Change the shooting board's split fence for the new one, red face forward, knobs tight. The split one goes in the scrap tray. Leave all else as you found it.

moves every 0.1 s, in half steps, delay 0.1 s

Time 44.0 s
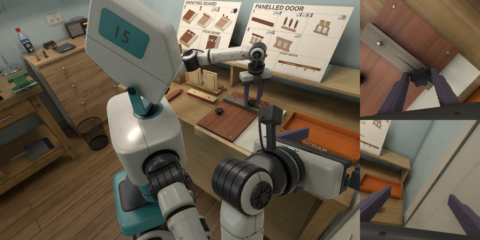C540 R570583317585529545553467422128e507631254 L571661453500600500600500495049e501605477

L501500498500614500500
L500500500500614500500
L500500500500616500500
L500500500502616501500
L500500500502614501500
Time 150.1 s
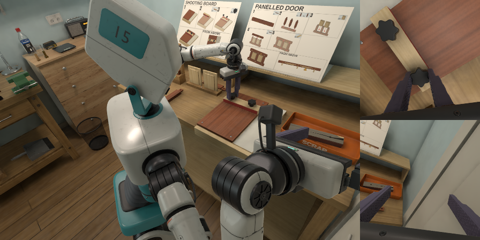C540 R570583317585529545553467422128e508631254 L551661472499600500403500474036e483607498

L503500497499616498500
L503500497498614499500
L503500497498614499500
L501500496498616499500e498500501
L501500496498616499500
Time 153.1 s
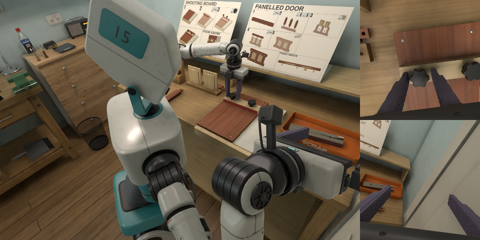C540 R570583317585529545553467422128e508631254 L551661472501600500580499440050e481603498

L500500500499386502500
L500500500500386500500
L500500500500386500500e497486497
L500500500498392499460
L500498500500434500460
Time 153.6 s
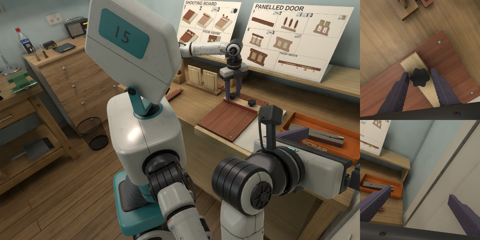C540 R570583317585529545553467422128e508631254 L552661472500600500590500543050e481600498

L500500500500478500460
L500500500500496500460
L502500501500500500490
L502500501500500500490
L502500501500508500490
L502500501500548500500
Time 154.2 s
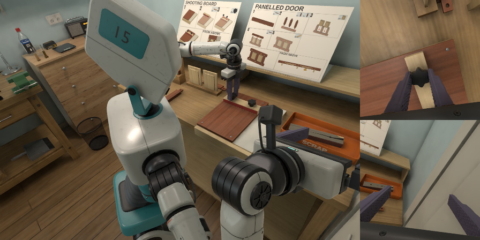C540 R570583317585529545553467422128e508631254 L551661472500600500580500560036e481599497

L502500501500590500500
L502500501500608500500
L502500501500612500500
L502500501501612498500
L502500501501612498500e499504502
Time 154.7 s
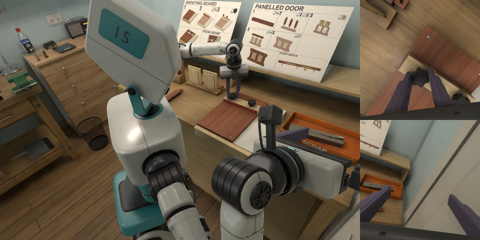C540 R570583317585529545553467422128e508631254 L551661472500600500599500488036e481602498

L502500501501614498500
L504500501501614498500
L504500501501612498500
L504500499501612498500
L504500499501612498500
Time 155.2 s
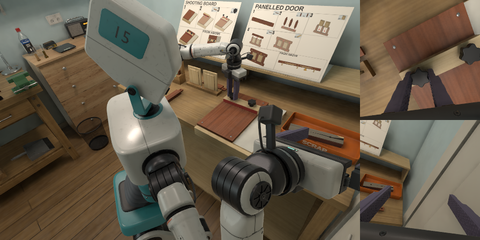C540 R570583317585529545553467422128e508631254 L551661472500600500538500407036e482604498

L504500499501612498500
L504500499501612498500e498500501
L504500499499612498500
L504500499499612498500
L503500497499612498500
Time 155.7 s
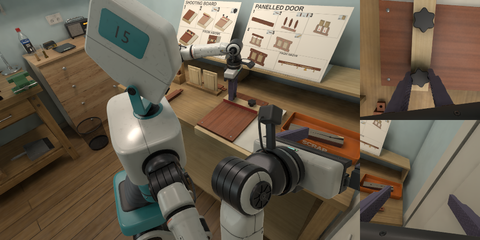C540 R570583317585529545553467422128e508631254 L551661472500600500438500421036e482605498

L503500497499612498500
L503500497499612498500
L503500497499612498500
L503500497499610498500
L503500497499592498500
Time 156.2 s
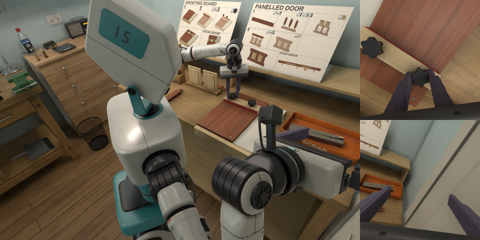C540 R570583317585529545553467422128e508631254 L551661472500600500401500514036e483608499

L503500497498570499500
L501500496498560499500
L501500496498560499500e498498501
L501500498498560499500
L501500498498560499500
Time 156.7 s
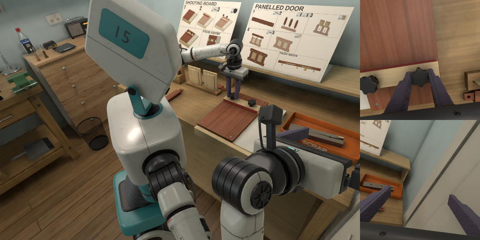C540 R570583317585529545553467422128e508631254 L551661472500600500433500574036e483609499

L501500498498562499500
L501500498498558499500
L501500498498538499500
hold
hold
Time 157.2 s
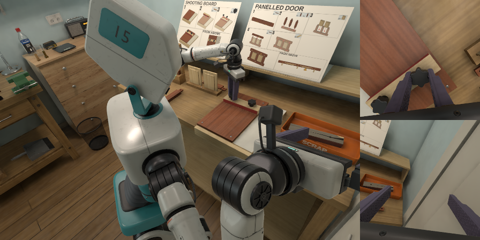C540 R570583317585529545553467422128e508631254 L551661472500600500472500596036e483609499

L501500498498508499523
hold
hold
hold
hold
hold
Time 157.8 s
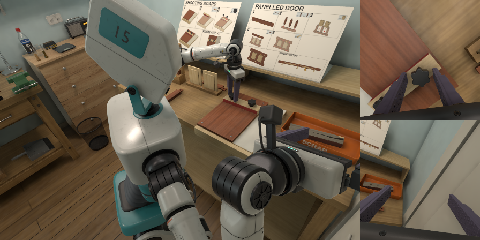C540 R570583317585529545553467422128e508631254 L552661471500600500475500597059e483609499

hold
L500500500500500500500
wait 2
L499484502500482500532
L500466500500460500500
L499452496501436496500
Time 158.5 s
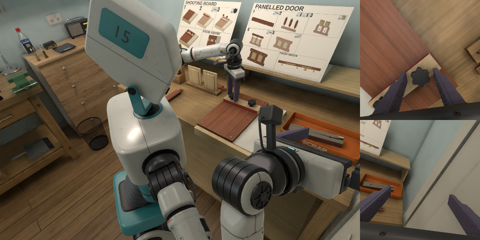C540 R571583317585529545553467422128e508631254 L551660472500600500471501596059e483609499

L498446493502416492500
L496454491500404485500e482472506
L495468488499400481500e474478512
L491478485496402476500e469484517
L492484483493404473500e469486517
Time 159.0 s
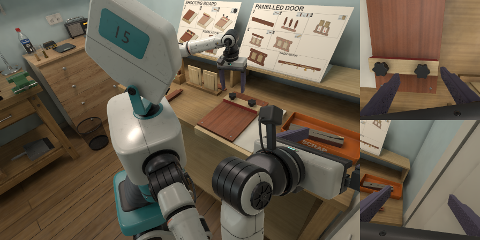C540 R570583317585529545553467422128e508631254 L551648470510599504412507547091e479602499

L492488483489404472500
L493488481485404469500
L493488481480406466500
L492488483476410465500
L492488483472412466500
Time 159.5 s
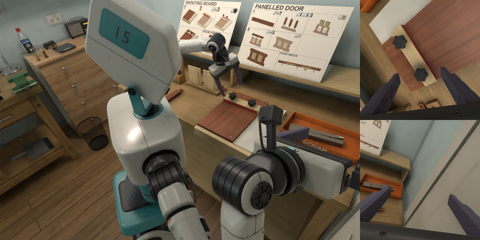C540 R571583317585529545553467422128e508631254 L549644465532594512415534459091e471600504

L493488481468412465500
L493488481465414462500
L491488481461416459500e489496503
L491488481459420458500e491496504
L492488483457426460500e496498501
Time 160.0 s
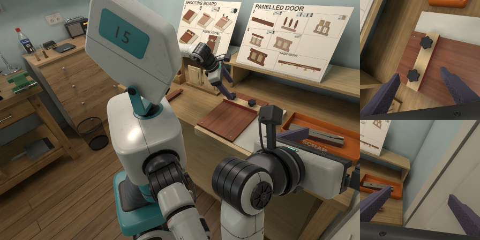C540 R570583317585529545553467422128e508631254 L546641460552583520488530405091e467599506

L493490488465444470500
L496494493477464479500
L499498496488482491500
hold
L500500500498500499500
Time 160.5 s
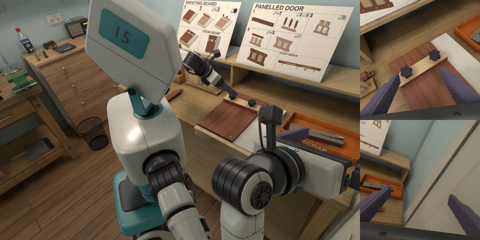C540 R570583317585529545553467422128e508631254 L545639457562574524536501407091e467599506

hold
hold
hold
hold
hold
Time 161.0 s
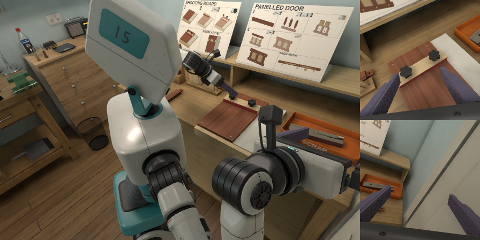C540 R571583317585529545553467422128e508631254 L545639457562574524536500407091e467600506

hold
hold
hold
hold
hold
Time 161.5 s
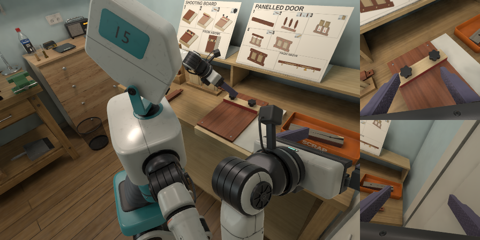C540 R570583317585529545553467422128e508631254 L545639457562574524536500407091e467600506

done
